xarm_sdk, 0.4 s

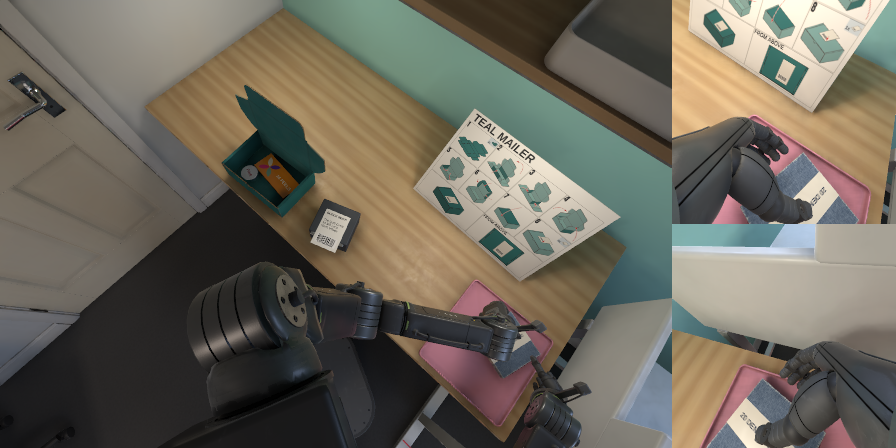R 590 -81 905, 38 64 -67, 42 -76 -49, 55, tips 13 6 105, 18 73 105, 4 73 105, -10 74 103, -23 73 92. L 576 37 905, 52 -53 -67, -23 -84 48, 54, tips 12 -6 105, 17 -73 105, 3 -73 105, -11 -74 102, -22 -73 92. Base. Camera 146 160 1736, 13 32 -94, 93 -36 1
right.set_servo_cartesian([589.9, -81.0, 904.8, -143.9, -34.2, 6.7])
right.set_gripper_position(577)
right.move_thumb(12.7, 5.6, 104.8)
right.move_index(17.6, 72.6, 104.8)
right.move_middle(3.6, 73.3, 105.4)
right.move_ring(-10.1, 74.0, 102.6)
right.move_little(-22.7, 72.6, 92.4)
left.set_servo_cartesian([576.0, 36.8, 905.2, 144.2, -34.3, 6.6])
left.set_gripper_position(574)
left.move_thumb(12.2, -5.7, 104.8)
left.move_index(17.5, -72.7, 105.5)
left.move_middle(3.1, -72.8, 104.9)
left.move_ring(-10.8, -74.0, 102.2)
left.move_little(-22.4, -72.9, 92.3)
base.move(0.0, 0.0, 0.0)

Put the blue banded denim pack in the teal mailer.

right.set_servo_cartesian([593.2, -69.8, 848.0, -143.6, -28.2, 6.7])
right.set_gripper_position(574)
right.move_thumb(12.8, 5.4, 104.8)
right.move_index(17.6, 72.0, 105.1)
right.move_middle(3.6, 72.9, 105.4)
right.move_ring(-10.2, 74.5, 102.6)
right.move_little(-23.4, 75.4, 91.5)
left.set_servo_cartesian([581.3, 26.7, 847.7, 144.3, -28.3, 6.6])
left.set_gripper_position(578)
left.move_thumb(12.1, -6.2, 104.8)
left.move_index(17.5, -72.9, 105.5)
left.move_middle(3.1, -72.3, 105.0)
left.move_ring(-10.8, -73.8, 102.2)
left.move_little(-22.8, -75.0, 92.4)
base.move(0.0, -0.2, 0.0)
